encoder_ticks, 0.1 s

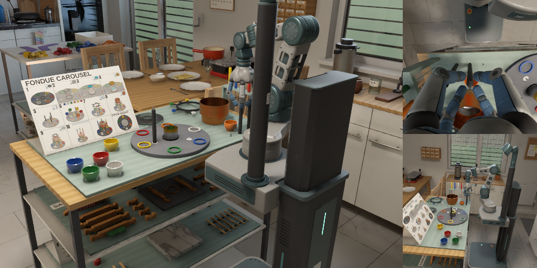R joints 68 -62 -23 135 0 68 -49, 331 -173 156, 0 0 -100, 73 69 0, 28, tips 0 -24 157, 23 0 158, 0 23 158, -23 0 157. Torso joints 588. Base. Camera -762 990 673, 70 -60 -39, -65 -76 1
2817,1339,1783,3583,2048,2827,1494,28,0,-24,157,23,0,158,0,23,158,-23,0,157,588,0,0,2048

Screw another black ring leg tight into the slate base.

2817,1340,1787,3597,2048,2807,1494,20,0,-20,157,17,0,158,0,17,158,-18,0,157,588,0,0,2048
